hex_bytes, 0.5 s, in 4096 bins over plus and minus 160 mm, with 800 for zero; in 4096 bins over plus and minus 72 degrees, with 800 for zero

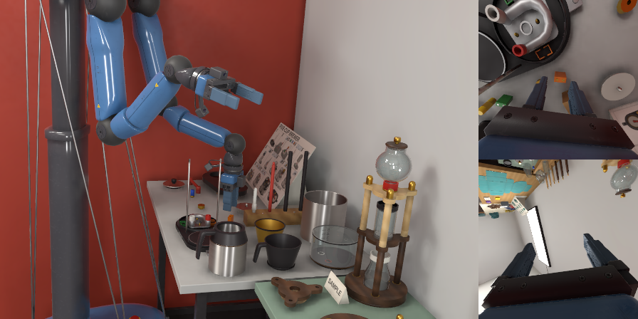R 32 236 1346, 80 21 -56, 57 0 82, 94. L 14 703 1856, -1 100 0, 38 0 93, 43. Base. Camera 781, 2 28 96, 100 -7 0

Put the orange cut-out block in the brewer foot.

8008008008008008000007A88418847FB8037978C1800800800
